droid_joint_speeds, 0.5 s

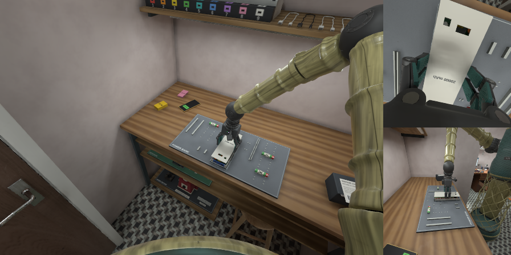R joints 117 24 22 98 -60 -36 -101, 752 -246 65, 0 0 -100, 60 80 0, 83. Torso joints 794. Base. Camera 133 -7 797, 72 -5 -69, -7 -100 0

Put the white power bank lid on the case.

[-0.02, 0.02, 0.02, -0.01, -0.04, -0.01, -0.02, 0.31, 0.001, 0.000, 0.000, 0.000]
